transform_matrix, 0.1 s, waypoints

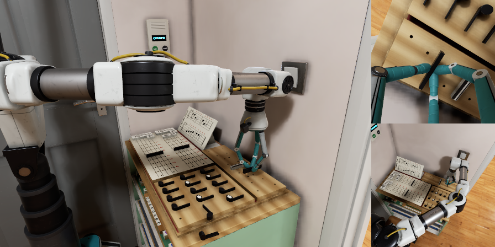R 704 -314 848, 0 0 -100, -5 100 0, 2, tips 0 -10 199, 3 4 198, -5 4 198. Base. Camera 280 -841 1249, 33 88 -34, 93 -37 -5
matrix: -0.999 -0.052 0.001 0.704 -0.052 0.999 -0.003 -0.314 -0.001 -0.003 -1.000 0.848; gripper: 0.002; thumb: 0.000 -0.010 0.199; index: 0.003 0.004 0.198; middle: -0.005 0.004 0.198
base: 0.000 0.000 0.000

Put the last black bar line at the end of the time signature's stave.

matrix: -0.999 -0.052 -0.001 0.641 -0.052 0.999 -0.002 -0.234 0.001 -0.002 -1.000 0.854; gripper: 0.014; thumb: 0.000 0.007 0.192; index: -0.013 -0.011 0.189; middle: 0.014 -0.008 0.189
